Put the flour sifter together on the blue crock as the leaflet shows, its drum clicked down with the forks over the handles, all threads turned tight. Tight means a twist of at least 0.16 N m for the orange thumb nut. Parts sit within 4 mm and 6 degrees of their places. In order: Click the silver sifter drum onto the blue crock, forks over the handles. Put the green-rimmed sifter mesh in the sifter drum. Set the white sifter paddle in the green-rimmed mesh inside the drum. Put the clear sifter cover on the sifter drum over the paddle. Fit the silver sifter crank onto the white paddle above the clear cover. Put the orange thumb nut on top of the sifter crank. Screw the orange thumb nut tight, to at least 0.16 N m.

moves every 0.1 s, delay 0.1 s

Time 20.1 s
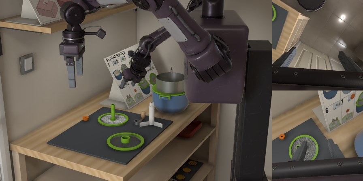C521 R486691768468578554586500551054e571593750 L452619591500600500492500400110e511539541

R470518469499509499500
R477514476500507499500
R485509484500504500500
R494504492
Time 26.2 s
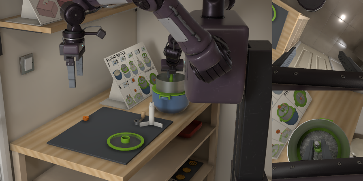C521 R547689806502579561600500498017e596579742 L452619591500600500492500400110e511539541

Re496505503
hold
R501500499
hold
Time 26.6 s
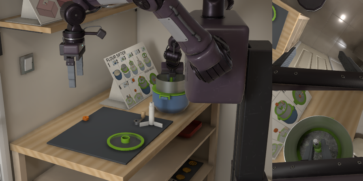C521 R547692806502579561600500498017e595581743 L452618591500600500492500400110e511539541

R501500499500500500511
hold
hold
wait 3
R501497498500500500511
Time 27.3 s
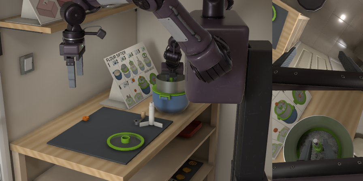C521 R547693806502579561600500498028e595581743 L452619591500600500492500400110e510539541

R501489496
R501479494
R501469491
R500463487500499500513
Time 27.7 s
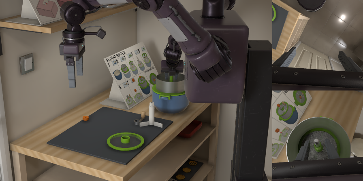C521 R547687805502579561600500498039e599578740 L452619591500600500492500400110e511539541

R497464480500496500500
R492472472500493500507e516490487
R487490463501489500500e511495491
R483508457501486500500e504497496
